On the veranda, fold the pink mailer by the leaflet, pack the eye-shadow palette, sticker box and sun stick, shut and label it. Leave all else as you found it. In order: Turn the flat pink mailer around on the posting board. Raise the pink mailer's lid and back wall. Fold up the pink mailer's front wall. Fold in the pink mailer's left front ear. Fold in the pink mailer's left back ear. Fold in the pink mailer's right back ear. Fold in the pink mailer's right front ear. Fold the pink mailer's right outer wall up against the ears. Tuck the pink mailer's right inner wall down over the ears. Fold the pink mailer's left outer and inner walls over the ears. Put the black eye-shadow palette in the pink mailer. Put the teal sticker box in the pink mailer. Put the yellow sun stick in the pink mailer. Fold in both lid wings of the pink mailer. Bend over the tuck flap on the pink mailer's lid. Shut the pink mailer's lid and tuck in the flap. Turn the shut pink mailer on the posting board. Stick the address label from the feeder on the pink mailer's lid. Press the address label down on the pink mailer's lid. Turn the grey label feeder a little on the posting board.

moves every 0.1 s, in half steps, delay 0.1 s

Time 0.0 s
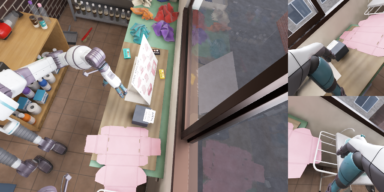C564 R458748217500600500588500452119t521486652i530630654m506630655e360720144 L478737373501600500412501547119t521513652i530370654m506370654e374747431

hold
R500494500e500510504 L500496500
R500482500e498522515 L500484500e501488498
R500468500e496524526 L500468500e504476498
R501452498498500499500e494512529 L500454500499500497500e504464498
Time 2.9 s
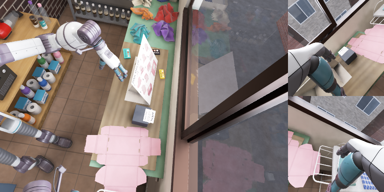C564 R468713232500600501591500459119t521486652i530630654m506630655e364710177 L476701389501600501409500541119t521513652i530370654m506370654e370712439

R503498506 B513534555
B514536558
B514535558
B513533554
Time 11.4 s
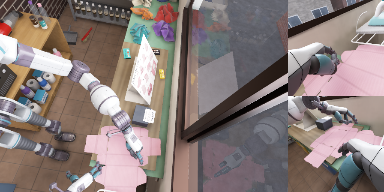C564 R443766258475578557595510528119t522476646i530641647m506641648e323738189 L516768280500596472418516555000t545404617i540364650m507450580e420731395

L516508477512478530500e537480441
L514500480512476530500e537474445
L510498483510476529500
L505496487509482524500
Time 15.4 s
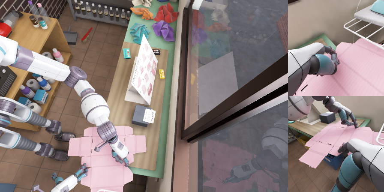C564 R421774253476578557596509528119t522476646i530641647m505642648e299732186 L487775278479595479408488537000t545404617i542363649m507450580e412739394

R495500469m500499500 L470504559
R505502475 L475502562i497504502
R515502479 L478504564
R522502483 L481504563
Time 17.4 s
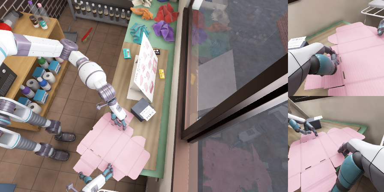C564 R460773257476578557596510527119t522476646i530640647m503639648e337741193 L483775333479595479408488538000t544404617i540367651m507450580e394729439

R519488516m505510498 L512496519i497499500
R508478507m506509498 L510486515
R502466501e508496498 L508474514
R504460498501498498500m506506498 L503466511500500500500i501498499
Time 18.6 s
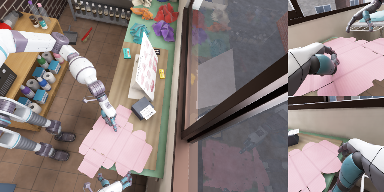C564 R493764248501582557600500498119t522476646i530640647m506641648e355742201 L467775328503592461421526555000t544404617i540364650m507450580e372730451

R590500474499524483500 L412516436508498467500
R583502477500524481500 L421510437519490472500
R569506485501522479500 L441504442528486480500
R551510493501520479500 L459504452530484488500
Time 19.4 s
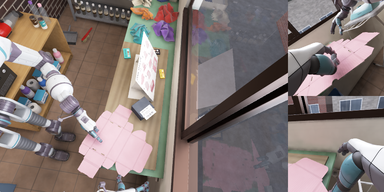C564 R515765243528579555596482477119t522476646i530640647m506641648e362746211 L449778313527594481423533554000t544404617i540364650m507450580e346752429

L498500499
hold
R499502495500506500500 L515498506502506504500
R495500485500516500500 L543494518502516513500
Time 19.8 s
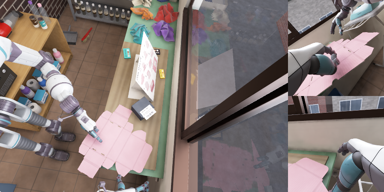C564 R515765243529579555595482475119t522476646i530640647m506641648e362747212 L450778313526595481423532555000t544404617i540364650m507450580e348751430

R492500479498524499500 L562494529501524510500
R491500476498528499500 L564502533499528497500
R492504479500522500500 L545508526496522491500
R494498487500512500500 L521504512497512494500
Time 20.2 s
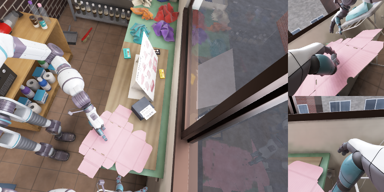C564 R514765238538579549590482460119t522476646i530640647m506641648e357751218 L462778319522595478433531568000t544404617i540364650m507450580e366740441

L503500502
hold
hold
hold
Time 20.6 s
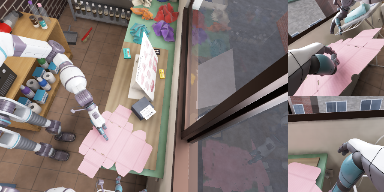C564 R513765237538579548589482458119t522476646i530640647m506641648e356752218 L462778319522595477435532569000t544404617i540364650m507450580e367739442

hold
R501500503
hold
hold
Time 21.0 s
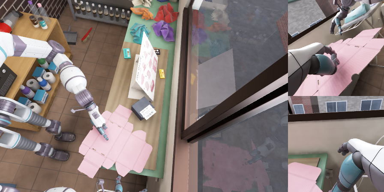C564 R513765237538579548589482458119t522476646i530640647m506641648e356752218 L462778319522595477435532569000t544404617i540364650m507450580e367739442

hold
R475494511500488504500 L514494499505486503500
R448488521497476510500 L530488501512472507500
R429486525496470514500 L542480499514464511500
R419488531498466515500 L554474504513462513500
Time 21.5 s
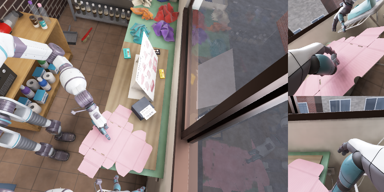C564 R507764241530581550594485468119t522476646i530640647m506641648e353749211 L466777320521596484426527561000t544404617i540364650m507450580e367745433

R412492534500464516500 L567470512509464517500
R407496536501464517500 L581468520507466520500
R408500534503464518500e470478457 L597466529502470524500
R411504533504464516500 L602468535497474528500
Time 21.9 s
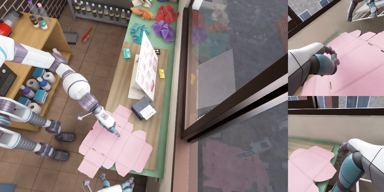C564 R488762248509584554599495491119t522476646i530640647m506641648e346744200 L480771323511599493410513542000t544404617i540364650m507450580e379748420

R417510530507464516500 L598476539491484532500
R426514526507466516500 L585490541485494533500
R441518521509466517500 L565504543482504531500
R456522516510466515500 L545512538481508528500
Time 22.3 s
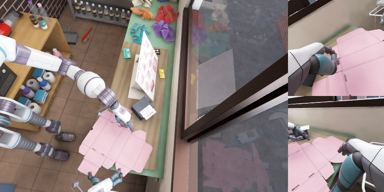C564 R471764254487581557599505515119t522476646i530640647m506641648e343741195 L498767330489598486406494533000t544404617i540364650m507450580e395743416

R473516510506478510500 L523510523487506518500
R489506503502490504500
R497498498502498501500 L500498500
hold
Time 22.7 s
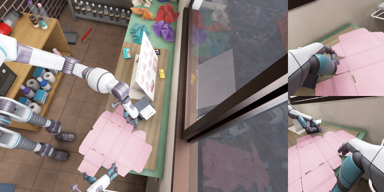C564 R466766256476579557595509528119t522476646i530640647m506641648e344740194 L502769334477595479408486538000t544404617i540364650m507450580e398741416

hold
R502502501
hold
R500502500
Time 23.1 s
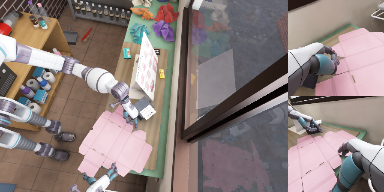C564 R466766256475578557595510528119t522476646i530640647m506641648e344740194 L502769334478595479408487537000t544404617i540364650m507450580e397741416

R500502500
hold
hold
hold
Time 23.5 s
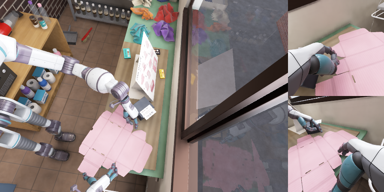C564 R466767256475578557595510528119t522476646i530640647m506641648e344740194 L502769334478595480408487537000t544404617i540364650m507450580e397741416

R496514500 L496516502
R490528501 L495530504
R490530501 L495534504
R497520501 L499522502
R503516499 L499518502
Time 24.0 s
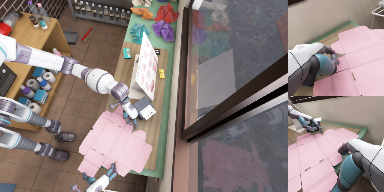C564 R464771256475578557595510528119t522476646i530640647m506641648e342741195 L501774335478595480408487537000t544404617i540364650m507450580e395742416

R500518500 L498518499
R500510500
L498512499501500503500i500499499
hold
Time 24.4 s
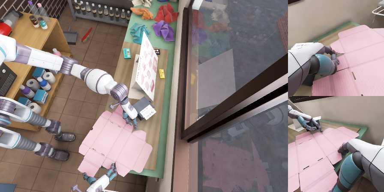C564 R464774256475578557595510528119t522476646i530640647m506641648e342741196 L501775335480596478408489537000t544404617i541363650m507450580e394743417

Li499501500
hold
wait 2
R504498498
hold
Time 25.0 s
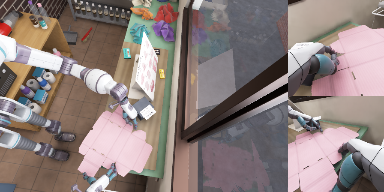C564 R464774256475578557595510528119t522476646i530640647m506641648e342741196 L501776335480595478408489537000t544404617i540363649m507450580e393743417

Li499501501
R500500500
Li499501501
R502500504 L499506497
